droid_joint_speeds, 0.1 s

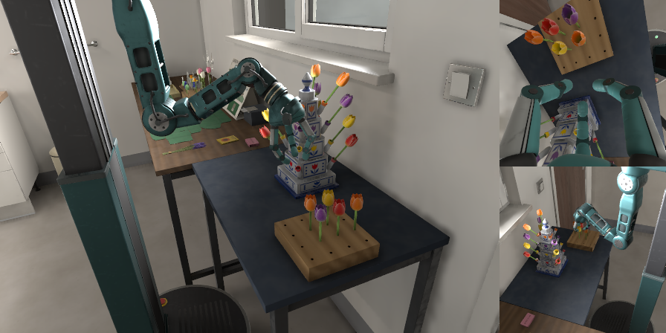R joints 11 -5 124 -28 -73 -149, 414 -137 225, 16 -17 -97, -69 69 -24, 39, tips 0 -28 153, 24 14 153, -24 14 153. Torso joints 845. Base. Camera 138 -882 608, 18 87 -46, 97 -23 -7

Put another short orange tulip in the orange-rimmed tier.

[0.66, 0.23, -0.58, 0.29, 0.34, -0.18, 0.74, 0.000, 0.000, 0.000, 0.000, 0.000, 0.000, 0.000, 0.000, 0.000, 0.000, 0.000, 0.000, 0.00]
